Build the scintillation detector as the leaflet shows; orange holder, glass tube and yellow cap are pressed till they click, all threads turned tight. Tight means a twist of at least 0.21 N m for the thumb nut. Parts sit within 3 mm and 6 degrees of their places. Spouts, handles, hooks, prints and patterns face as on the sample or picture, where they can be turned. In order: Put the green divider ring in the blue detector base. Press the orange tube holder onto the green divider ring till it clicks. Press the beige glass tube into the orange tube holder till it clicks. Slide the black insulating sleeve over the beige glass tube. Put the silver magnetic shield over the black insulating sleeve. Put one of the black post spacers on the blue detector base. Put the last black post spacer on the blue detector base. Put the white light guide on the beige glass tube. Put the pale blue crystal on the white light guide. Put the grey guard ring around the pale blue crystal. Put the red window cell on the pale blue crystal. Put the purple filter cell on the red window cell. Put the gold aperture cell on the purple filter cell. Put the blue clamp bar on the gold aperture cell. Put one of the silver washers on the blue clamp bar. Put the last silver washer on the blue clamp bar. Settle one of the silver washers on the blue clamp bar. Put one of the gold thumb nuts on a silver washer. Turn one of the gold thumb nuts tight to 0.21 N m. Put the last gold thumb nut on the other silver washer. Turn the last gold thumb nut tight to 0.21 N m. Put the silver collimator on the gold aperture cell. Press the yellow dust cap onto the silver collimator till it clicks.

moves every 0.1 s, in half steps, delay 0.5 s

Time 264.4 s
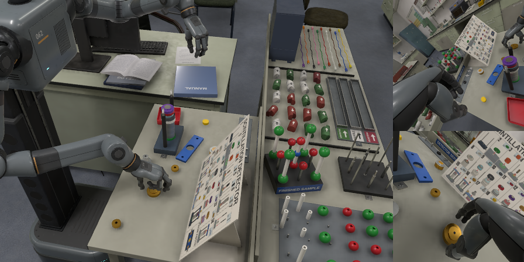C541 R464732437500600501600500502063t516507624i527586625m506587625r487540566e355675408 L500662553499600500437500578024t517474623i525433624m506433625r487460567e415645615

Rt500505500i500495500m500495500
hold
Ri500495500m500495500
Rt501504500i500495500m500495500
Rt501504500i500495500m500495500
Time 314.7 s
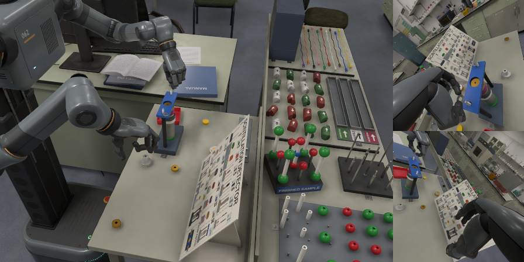C541 R460659408500600500587500549059t516509624i527584625m506584625r487541566e365657393 L479680518500600499446501584005t517470608i525442609m506455565r487458558e410662600

hold
L500502500501500498500
L497504501
L493504500504498498500
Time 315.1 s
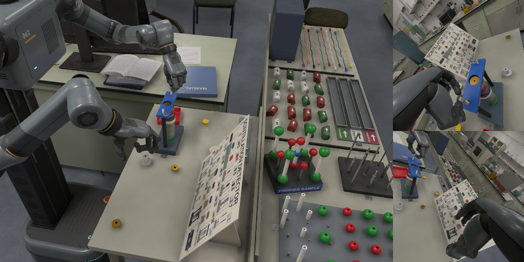C541 R461660408500600500587500549059t516509624i527584625m506584625r487541566e365657393 L479682517500600499445501584005t517470608i525442609m506455565r487458558e409663600

L493504500
L497508501501500498500
L499512502
L499512502
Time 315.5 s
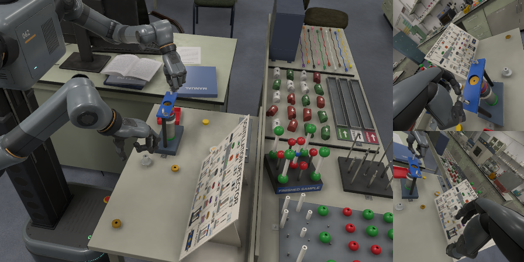C541 R461660408500600500587500549059t516509624i527584625m506584625r487541566e365657393 L479682517500600499445501584005t517470608i525442609m506455565r487458558e409663600

L500512500
L500516500
L500516500
L500516500
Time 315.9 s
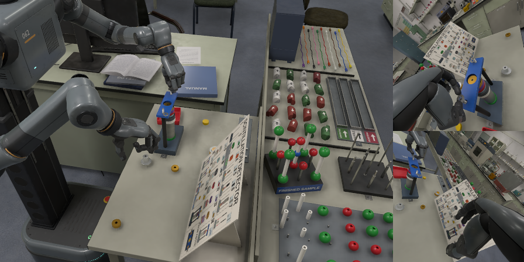C541 R461660408500600500587500549059t516509624i527584625m506584625r487541566e365657393 L478684517502600501445500583005t517470608i525442609m506455565r487458558e408663600

L500514500
L500508500
hold
hold
